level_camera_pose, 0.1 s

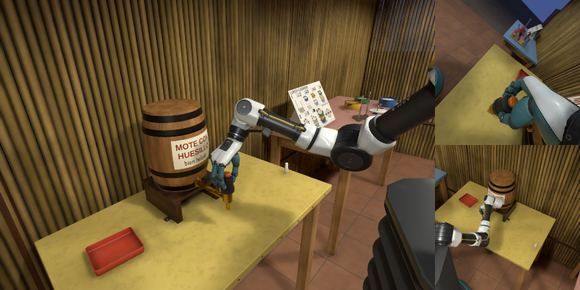R 10 432 694, 0 100 0, -76 0 -65, 32, tips 15 23 124, 24 69 125, 6 70 125, -10 43 56, -22 42 51. Base. Camera 621, -2 40 92, 100 5 0
R503608424500600500424500435032t500500500i500500500m500500500r500500500l500500500 B500500500

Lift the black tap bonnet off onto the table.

R503608424500600500424500435017t502524493i498490498m499490497
